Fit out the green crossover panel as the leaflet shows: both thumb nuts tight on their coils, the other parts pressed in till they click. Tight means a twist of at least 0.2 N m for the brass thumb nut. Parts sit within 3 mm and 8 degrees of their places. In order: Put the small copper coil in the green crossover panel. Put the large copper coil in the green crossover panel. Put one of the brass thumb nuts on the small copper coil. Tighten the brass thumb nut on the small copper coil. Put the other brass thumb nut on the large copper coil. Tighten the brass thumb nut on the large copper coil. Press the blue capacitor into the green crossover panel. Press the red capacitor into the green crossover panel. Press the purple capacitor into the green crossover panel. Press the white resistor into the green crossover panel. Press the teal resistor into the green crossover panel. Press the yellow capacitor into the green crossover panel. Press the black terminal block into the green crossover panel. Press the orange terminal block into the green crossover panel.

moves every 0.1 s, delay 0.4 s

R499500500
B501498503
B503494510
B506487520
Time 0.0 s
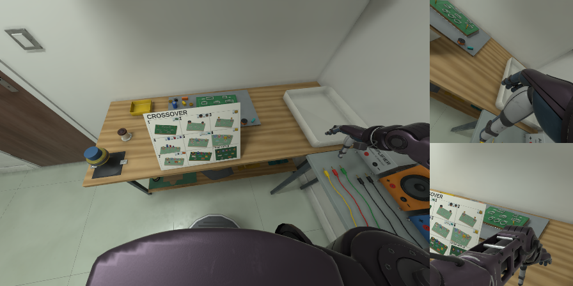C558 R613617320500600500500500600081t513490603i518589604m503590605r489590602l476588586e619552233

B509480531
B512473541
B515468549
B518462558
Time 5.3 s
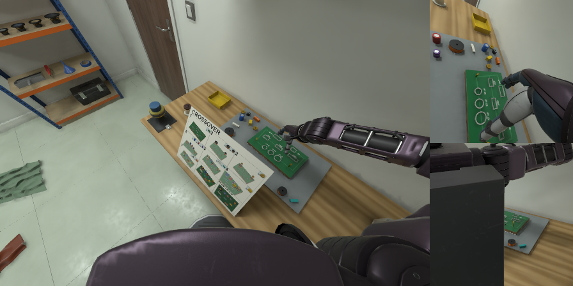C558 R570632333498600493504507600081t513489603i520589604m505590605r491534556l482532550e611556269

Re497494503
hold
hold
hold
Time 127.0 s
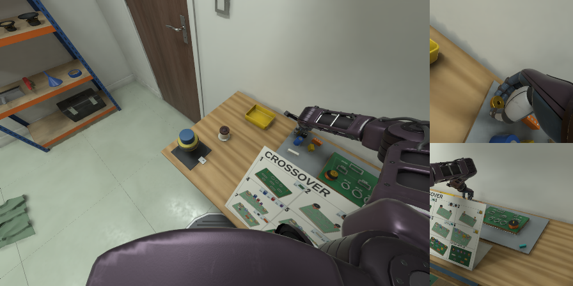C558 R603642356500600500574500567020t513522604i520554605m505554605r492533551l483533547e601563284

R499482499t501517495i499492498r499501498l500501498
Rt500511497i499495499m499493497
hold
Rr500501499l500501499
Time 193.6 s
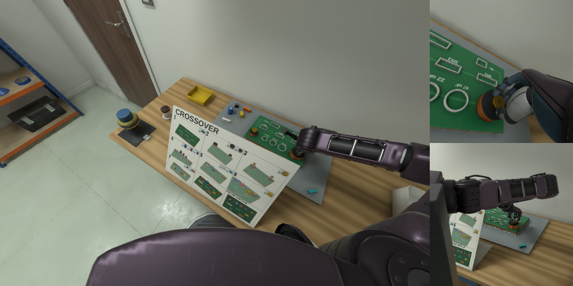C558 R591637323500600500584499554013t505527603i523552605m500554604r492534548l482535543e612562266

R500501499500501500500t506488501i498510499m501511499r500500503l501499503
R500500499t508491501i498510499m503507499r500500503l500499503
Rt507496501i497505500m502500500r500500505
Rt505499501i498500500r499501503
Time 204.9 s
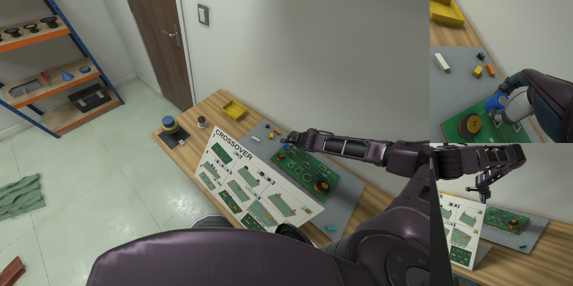C558 R592650334500600500537500593024t513520604i520556605m506556605r492534548l482534543e613563264

R520514462499502500500
R513517475500502500500
R506514488
R502508496
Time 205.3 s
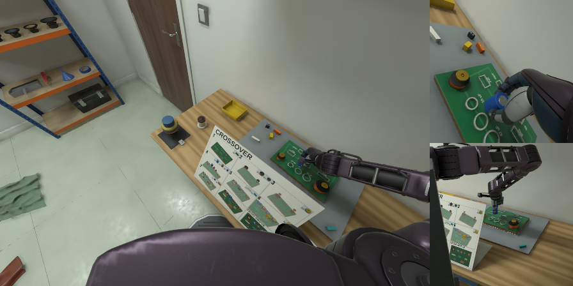C558 R604652313500600500542500591024t513520604i520556605m506556605r491535547l482535543e617561248

hold
hold
hold
R499501501
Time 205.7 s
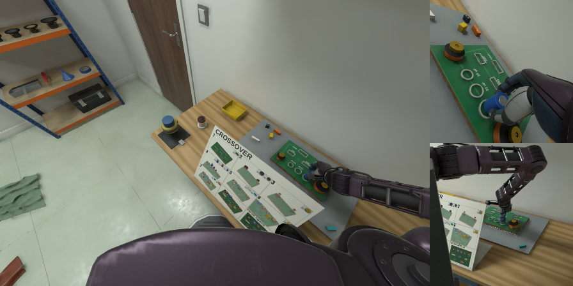C558 R609658304500600500543500590024t513520604i520556605m506556605r491535547l482535543e618561245

R499503501
R499506501
R499507500
R499507500
R499506500
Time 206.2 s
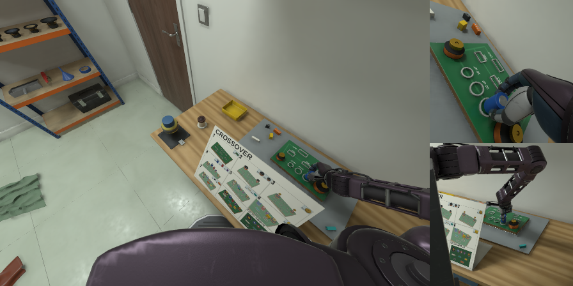C558 R609658304500600500544500590024t513520604i520556605m506556605r491535547l482535543e618561246

hold
hold
hold
R499501500t502521494i499489497m499490496r500501500
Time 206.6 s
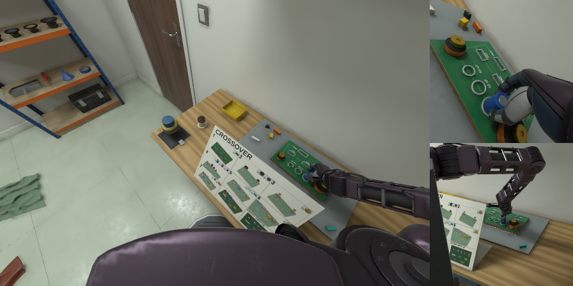C558 R609661304500600500544500590024t513520604i520556605m506556605r491535547l482535543e617563248

Rt504531488i498484495m499485493
R499502500t504532487m499484493
Rt504532487i497484495
R499504500
R499506500
R499508500
R499510500
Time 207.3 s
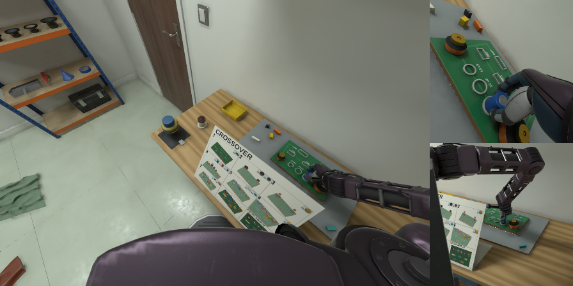C558 R609662304500600500544500590022t513521604i521555605m505556605r492536547l482535543e617563248

R500512500
R499513500
hold
R499512500
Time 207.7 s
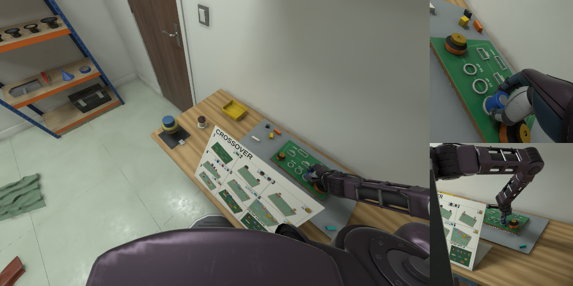C558 R610662305500600501544499590022t513521604i521556605m505556605r492536547l482535543e617564249

R500507500
R499502500
R499498500
R499495500
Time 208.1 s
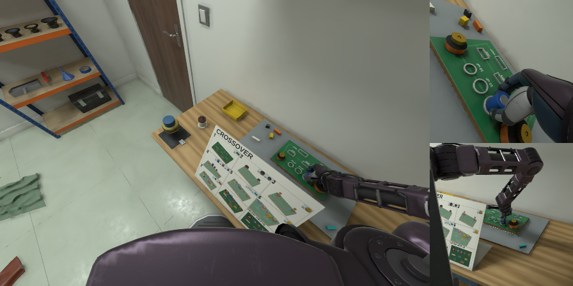C557 R610663306500600501544499590022t513521604i520555605m505556604r492536547l482535543e618564250

R499495500t503531487i497483494
hold
hold
Rt502525492i498487496m499488496
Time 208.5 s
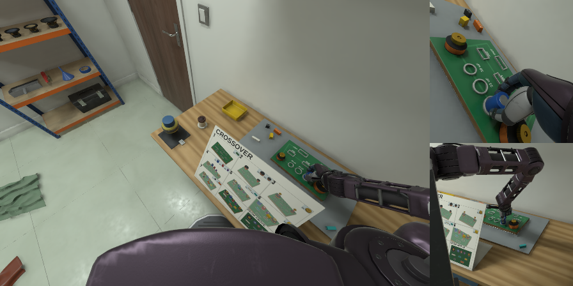C558 R609662304499600500543500590022t513521604i521555605m505556605r492536547l482535543e617563248

Rt501509498i499496499m500496499
Rt500499500i500501500m500501500
Rt500497500i500503500m501503500
Rt500496500i500505500m500505500
Rt500493499i500511499m500510499r500500501l500498502
Rt500494500i500508500m500507500r500498505l500499502
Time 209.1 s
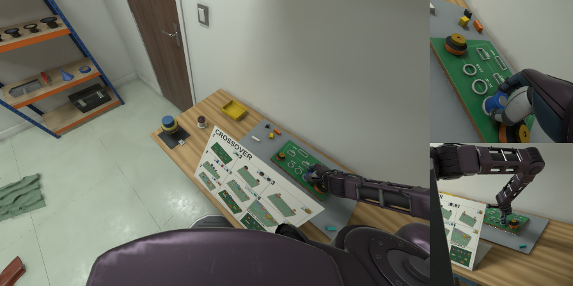C558 R609661304500600500543500590025t513519605i520556606m505556606r492536547l482535543e617563248

Rt500497500i500504500r500499504l501498504
R499499500500499500500l500499502
R495491501500495500500t500501500r500499503l500500501
R491482503500490499500l500500501
